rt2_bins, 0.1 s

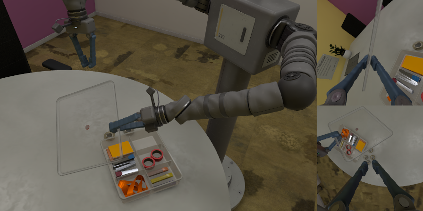R 677 -176 366, -1 21 -98, 49 -85 -19, 14. L 707 53 238, 75 -54 -37, -54 -19 -82, 2. Camera 1000 661 916, -47 -59 -65, -81 59 5

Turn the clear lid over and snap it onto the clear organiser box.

0 127 127 131 128 127 128 226 126 131 130 118 132 136 255
